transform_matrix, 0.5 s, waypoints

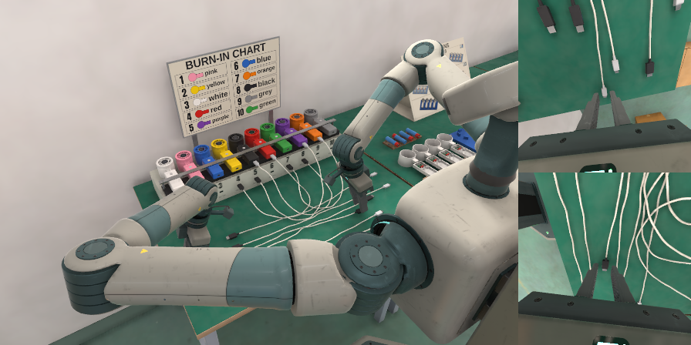R 431 -130 837, -4 -29 -95, 99 -15 0, 31. L 502 449 836, 3 29 -96, -100 10 0, 26. Base. Camera -161 535 1657, 70 -35 -62, -49 -87 -5
right matrix: 0.144 0.989 -0.042 0.431 0.944 -0.150 -0.295 -0.130 -0.298 0.003 -0.955 0.837; gripper: 0.031
left matrix: -0.091 -0.995 0.032 0.502 -0.951 0.096 0.293 0.449 -0.295 -0.004 -0.956 0.836; gripper: 0.026
base: 0.000 0.000 0.000

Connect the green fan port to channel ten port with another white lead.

right matrix: 0.108 0.993 -0.042 0.432 0.917 -0.115 -0.383 -0.127 -0.385 0.003 -0.923 0.825; gripper: 0.028
left matrix: -0.107 -0.993 0.045 0.503 -0.917 0.116 0.381 0.447 -0.384 0.000 -0.923 0.826; gripper: 0.023
